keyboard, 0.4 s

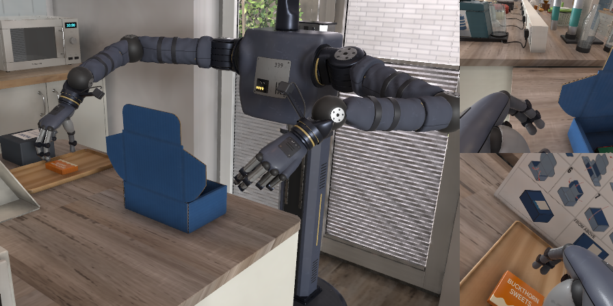R -480 449 1309, 0 100 0, -59 0 -81, 74, tips 15 2 125, 24 92 126, 6 92 126, -10 40 66, -21 39 60. L 42 374 939, -57 77 29, 46 0 89, 26, tips 15 -26 124, 23 -68 125, 6 -67 125, -10 -40 66, -22 -39 59. Base. Camera 1379, 1 32 95, 100 -2 0

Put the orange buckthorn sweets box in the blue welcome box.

R> d1 f34
